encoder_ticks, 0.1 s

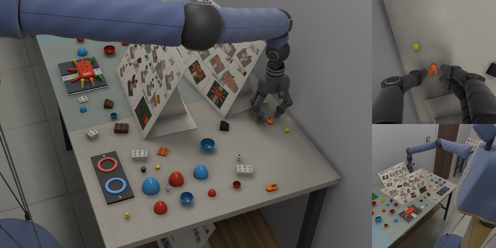R joints 83 49 -110 59 -65 7 -39, 868 -636 836, 2 -1 -100, -79 62 -2, 27, tips 0 -26 177, 15 24 178, -15 24 178. Torso joints 817. Base. Camera -355 -1361 1999, 55 51 -66, 68 -73 1
2997,2607,797,2720,1308,2133,1603,27,0,-26,177,15,24,178,-15,24,178,817,0,0,2048

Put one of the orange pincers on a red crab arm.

2985,2593,799,2685,1304,2157,1597,28,0,-26,177,15,24,178,-15,24,178,817,0,0,2048
